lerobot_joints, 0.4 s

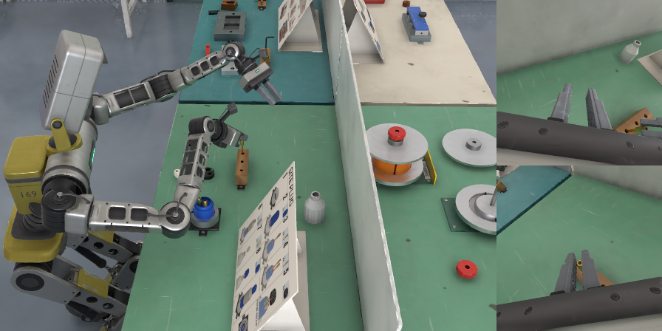R joints 78 7 -61 87 -132 70 31, 561 112 117, 60 53 -60, 66 -75 0, 10. L joints 84 32 -42 55 -95 74 -31, 680 212 180, 57 -59 -57, -72 -70 0, 23. Torso joints 241. Base. Camera 442 -1343 1214, 7 76 -64, 99 -11 -2
{"right_j1.pos": 77.9, "right_j2.pos": 7.1, "right_j3.pos": -61.2, "right_j4.pos": 87.1, "right_j5.pos": -131.8, "right_j6.pos": 70.0, "right_j7.pos": 30.6, "right_grip.pos": 9, "left_j1.pos": 83.6, "left_j2.pos": 31.7, "left_j3.pos": -42.2, "left_j4.pos": 54.9, "left_j5.pos": -94.8, "left_j6.pos": 73.5, "left_j7.pos": -30.6, "left_grip.pos": 21, "t1.pos": 241.2, "forward.pos": 0.0, "left.pos": 0.0, "turn_left.pos": 0.0}

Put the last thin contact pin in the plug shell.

{"right_j1.pos": 78.5, "right_j2.pos": 15.9, "right_j3.pos": -56.8, "right_j4.pos": 100.2, "right_j5.pos": -125.4, "right_j6.pos": 76.0, "right_j7.pos": 30.8, "right_grip.pos": 0, "left_j1.pos": 83.6, "left_j2.pos": 31.7, "left_j3.pos": -42.2, "left_j4.pos": 54.9, "left_j5.pos": -94.8, "left_j6.pos": 73.5, "left_j7.pos": -30.5, "left_grip.pos": 21, "t1.pos": 241.2, "forward.pos": -0.2, "left.pos": 0.0, "turn_left.pos": 0.0}
